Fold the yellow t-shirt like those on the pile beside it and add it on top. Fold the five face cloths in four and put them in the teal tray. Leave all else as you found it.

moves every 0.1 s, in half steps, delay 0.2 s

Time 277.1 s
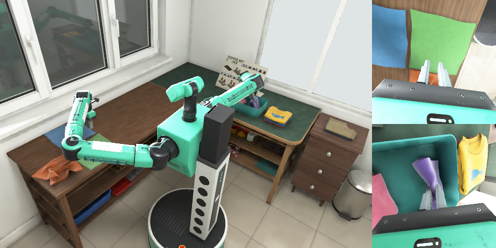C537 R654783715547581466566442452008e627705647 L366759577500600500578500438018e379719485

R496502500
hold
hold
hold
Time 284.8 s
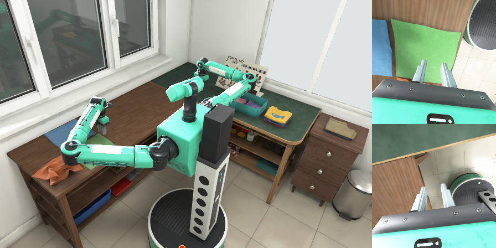C537 R534758707498600502578503438032e618711660 L386767575498600503578503437032e379723481

R418508451e450540556 L521508495
R419508449e445552558 L523508496
R420510447 L523508496
R421512445 L521508495
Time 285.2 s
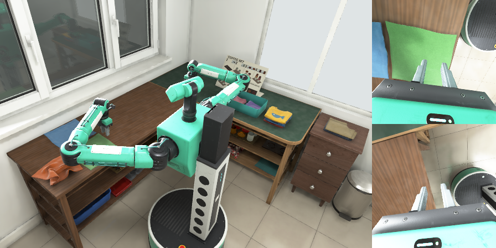C537 R518760698498600502578503438032e608720672 L390769575498600503578504437032e379724481

R421512443 L521508495
R422512441 L521506495
R425512438 L523506496
R428512437 L523508496
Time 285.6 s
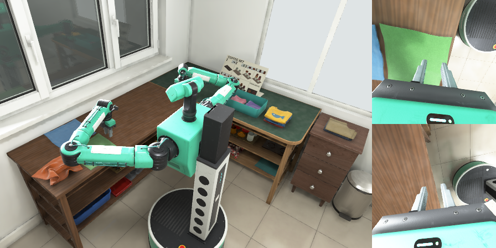C537 R500763686498600502578503438032e591734684 L395771575498600503578503437032e379724481

R431512436e404552531 L523508496
R433512435e411526525 L521508495
R436512432e417500521 L523506496
R442512430e422488517 L523506496e501496509
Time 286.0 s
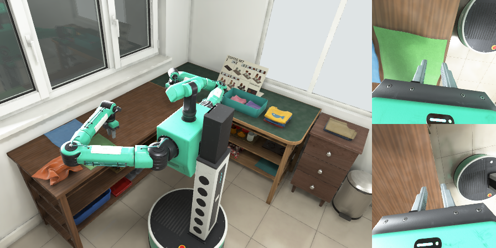C537 R483767671498600502578503438032e571744691 L400773574498600503578503437032e379725482

R444512429e419492514 L523508496
R447514428e423486511 L523508496
R448516426e420482507 L523508496
R450514425e417486504 L522506498
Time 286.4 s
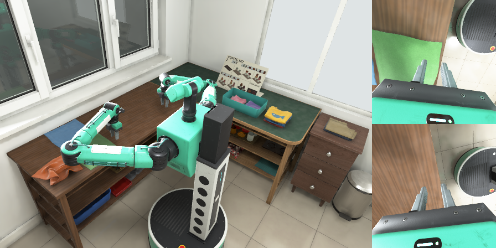C537 R472770658498600503578503438032e554742694 L404775574498600502578503437032e379725483

R451516423e412500500 L523508496
R453516422e409494492 L523506496
R456516420e410486488 L523506496
R457516417499502502500e408492483 L523508496
